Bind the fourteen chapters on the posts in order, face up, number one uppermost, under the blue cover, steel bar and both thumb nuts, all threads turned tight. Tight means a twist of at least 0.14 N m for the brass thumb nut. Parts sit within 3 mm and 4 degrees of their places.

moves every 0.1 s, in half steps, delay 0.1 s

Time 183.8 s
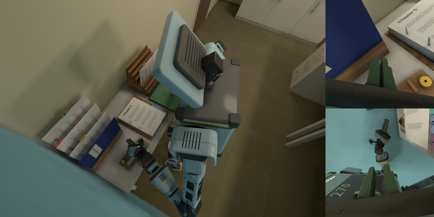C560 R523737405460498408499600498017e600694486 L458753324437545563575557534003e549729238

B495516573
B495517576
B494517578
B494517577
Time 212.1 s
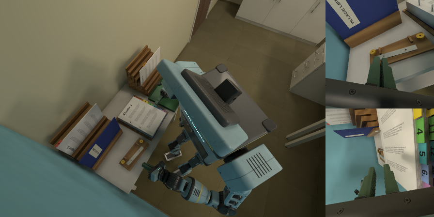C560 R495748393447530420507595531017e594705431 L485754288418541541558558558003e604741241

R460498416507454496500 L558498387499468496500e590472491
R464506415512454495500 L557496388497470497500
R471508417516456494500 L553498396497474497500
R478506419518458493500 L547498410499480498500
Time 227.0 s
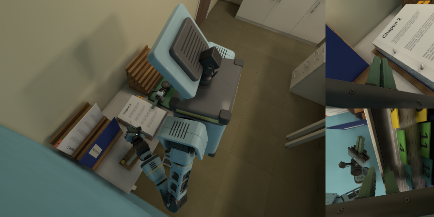C560 R492761393453514413507599512017e587732469 L455753352452545575581557518003e525729248

R516508531507500496500
R522508541509500495500
R525504544509500495500
R522490541
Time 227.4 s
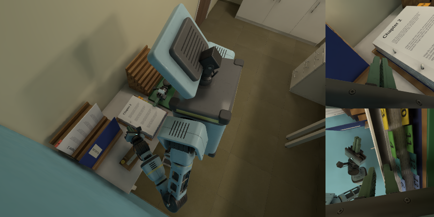C560 R497763401453521414510598518017e591727474 L455753352452545575581557518003e525729248

R520474536
R518464530497506500500
R515458524494514502500
R516454515490522506500
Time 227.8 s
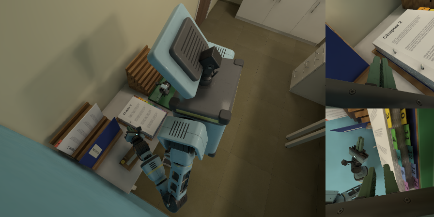C560 R501756408449520416511598516017e598721478 L455753352452545575581557518003e525729248

R521452509487528509500
R536456511488526510500
R556460516488520510500e590476470
R579466522488510510500e596462470
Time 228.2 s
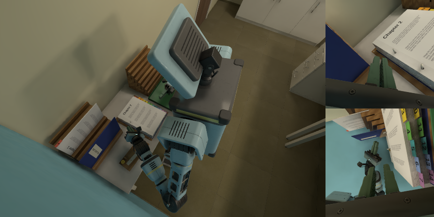C560 R509746411433508426506600506017e615717473 L455753352452545575581557518003e525729248

R594470527491500511500e594450472
R598472529492490509500e583452468
R592476527492484507500e568462463
R571480521495486504500e548472470
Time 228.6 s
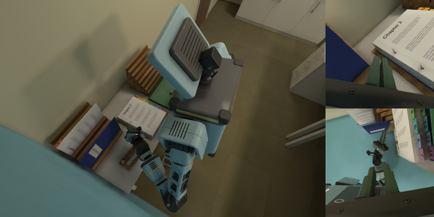C560 R529740416437500422500600500017e633707467 L455753352452545575581557518003e525729248

R543480513497490503500e528482481
R520488504
R504494502
hold
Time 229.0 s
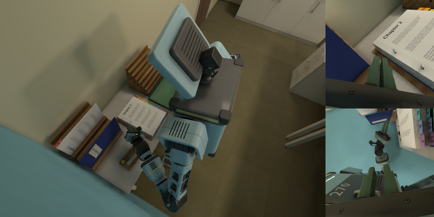C560 R535737418440498420499600499017e637704464 L455753352452545575580557518003e525729248

hold
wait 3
R500502500
hold
hold
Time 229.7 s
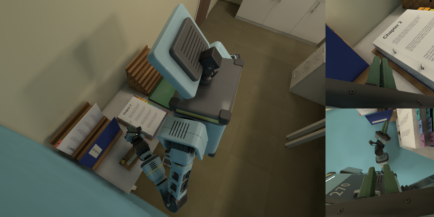C560 R535737418440498420499600499017e637704464 L455753352452545575581557518003e525729248

hold
B500501502
B499502509
B499504519
B498506530
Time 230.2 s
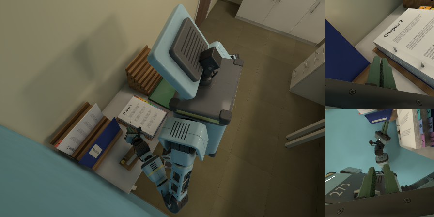C560 R533737417443498418499600499017e634704465 L455753349450545574580557520003e528729247

B497509540
B496511549
B496512556
B495513564
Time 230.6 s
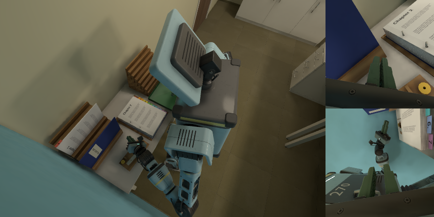C560 R525737407455498411499600498017e618704470 L457753329440545566576557531003e544729239

B494515570
B494516574
B494516576
B494516578
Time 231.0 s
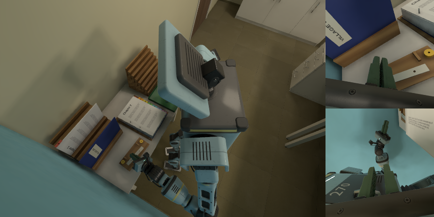C560 R515737391476498403500600498017e591704474 L466753300427545551567557547003e572729231

B494516577
R501500502 B494516576
B494515573
B495514568
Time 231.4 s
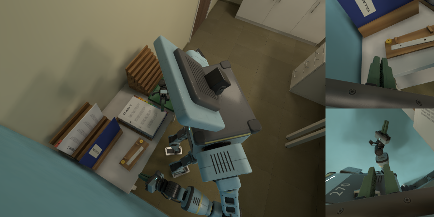C560 R508737373499498400500600498017e564704471 L483753273417545533555557562003e601729230

B495513562
B496512554
B497510547
B497508538
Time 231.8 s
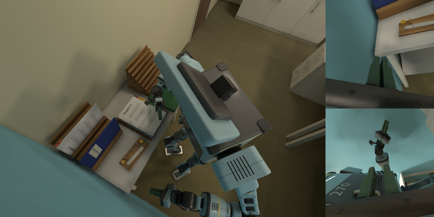C560 R507737359517498401500600498017e544704464 L499753255412545518543557570003e622729234

B498506527
B499504517
hold
hold
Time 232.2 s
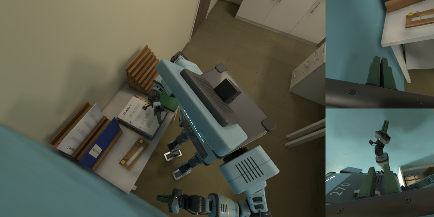C560 R507737354522498403500600498017e538704461 L505753250411545513539557573003e629729236

hold
hold
hold
R487490500503500503500 L492500515500502500500
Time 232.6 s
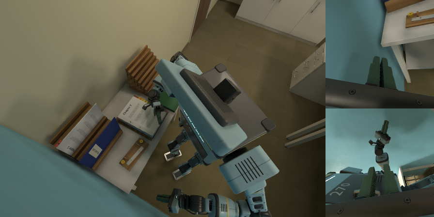C560 R507737354522498403500600498017e538704461 L504753250412545513539557573003e629729236

R473476502505498506500 L480500535500504500500
R453464506512496514500e467482507 L467500560501510502500
R434456512518494521500e455470512 L456502580501518502500
R421450515526492528500 L446504597500524503500
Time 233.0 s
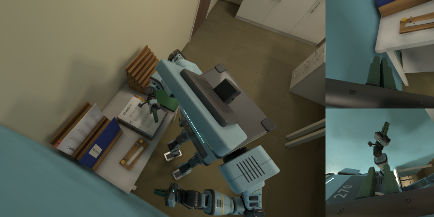C560 R497730356525509404490599507017e531699464 L498753263412544520544557570003e621735240

R414444513530490532500 L442502608501528504500
R410446512529490533500 L440504612503532503500e412528502
R411444510529490533500 L442502613501532502500e404522498
R413446509530490535500 L443502612500532500500
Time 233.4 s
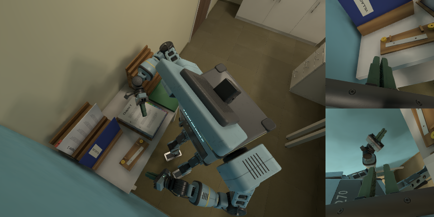C560 R477717358526538411465589528017e512685466 L485754287418542539557557559003e602742242

R413446509530490535500 L446500612500532500500
R410446506531492534500 L447500614500532500500
R409448504531492534500 L447498614500532500500
R408448503531490534500 L448498611499530498500e392494524
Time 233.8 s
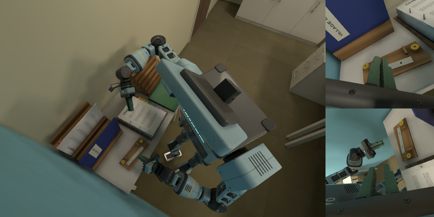C560 R458706360519564425441568543017e496671461 L473754312429541558569558543003e580744248

R405446500531490534500 L447498614499530498500
R405446497531490534500 L449498612497530497500
R404446495531490534500 L450496611496528498500
R403446494531490534500 L455496602496522498500
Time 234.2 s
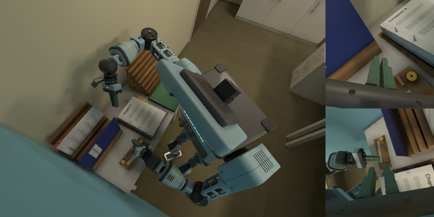C560 R436694360506583444424539551017e482653451 L462753337444543571578558526003e556740257

R403450494531490534500e454430437 L461498589499518498500e424470549
R408458494529490531500 L470498563499512498500e445474537
R414468492526492528500 L480500541e467482529
R431486493521494524500 L491500521e486492517
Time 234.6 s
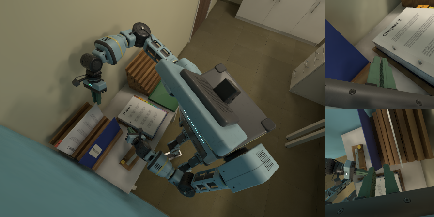C560 R416684358489593464414509550017e473639437 L455753352452545575580557517003e544735266

R452506496514496517500 Le497498505
R472524498509498511500 L499500498502500499500
R485528497
R494520500501500502500
